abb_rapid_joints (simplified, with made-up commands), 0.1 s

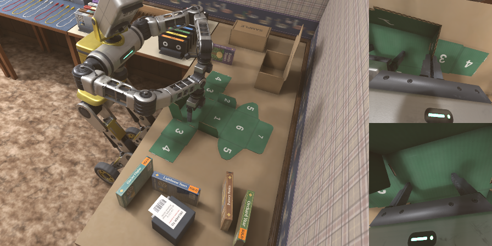R joints 89 5 -98 76 -89 82 -106, 457 37 15, 0 0 -100, 4 100 0, 100. L joints 102 47 -98 107 -81 90 -123, 419 187 101, -2 1 -100, 4 100 1, 4. Torso joints 294. Base. Camera 791 -851 1009, -26 61 -75, 90 44 4
T_ROB_R: MoveAbsJ [89.1,4.9,-97.6,76.4,-89.0,82.3,-106.1], v10, fine, tool0;
T_ROB_R: g_MoveTo 99.5;
T_ROB_L: MoveAbsJ [102.3,46.8,-97.7,107.5,-80.5,89.8,-122.6], v10, fine, tool0;
T_ROB_L: g_MoveTo 3.9;
Set_torso [294.3];
Set_base [0.0,0.0,0.0];

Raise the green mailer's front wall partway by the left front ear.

T_ROB_R: MoveAbsJ [87.8,4.8,-98.5,75.9,-89.6,81.1,-106.8], v60, fine, tool0;
T_ROB_R: g_MoveTo 99.7;
T_ROB_L: MoveAbsJ [102.4,44.8,-98.4,102.8,-82.7,87.6,-125.2], v200, fine, tool0;
T_ROB_L: g_MoveTo 27.6;
Set_torso [297.1];
Set_base [0.0,0.1,0.0];
